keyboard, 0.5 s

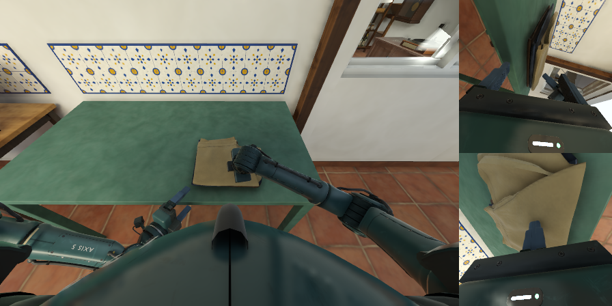R 28 500 368, -10 86 49, 14 50 -85, 0. L -153 526 247, 46 23 86, 12 -97 20, 99. Base. Head 0 48. Camera 1382, 0 74 67, 100 0 0

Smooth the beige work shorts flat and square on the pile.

R> f12
